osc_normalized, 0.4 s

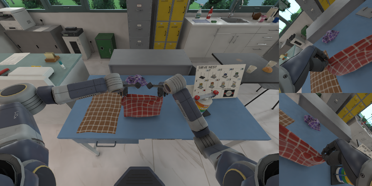R 537 -134 1041, 0 0 -100, 100 -2 0, 0, tips 17 47 122, 24 57 126, 5 51 124, -13 49 121, -28 51 109. L 541 92 1042, -1 0 -100, -100 1 1, 0, tips 16 -51 120, 21 -62 127, 4 -51 123, -13 -50 122, -28 -52 109. Base. Head 0 48. Camera 114 0 1541, 67 0 -75, 0 -100 0

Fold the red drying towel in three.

[-0.183, 0.001, -0.152, 0.000, 0.000, 0.000, 1.00, 0.000, 0.000, 0.000, 0.000, 0.000, 0.000, 0.000, 0.000, 0.000, 0.000, 0.000, 0.000, 0.000, 0.000, 0.000, -0.184, 0.000, -0.153, 0.000, 0.000, 0.000, 1.00, 0.000, 0.000, 0.000, 0.000, 0.000, 0.000, 0.000, 0.000, 0.000, 0.000, 0.000, 0.000, 0.000, 0.000, 0.000, 0.000, 0.000, 0.000, 0.000, 0.000]
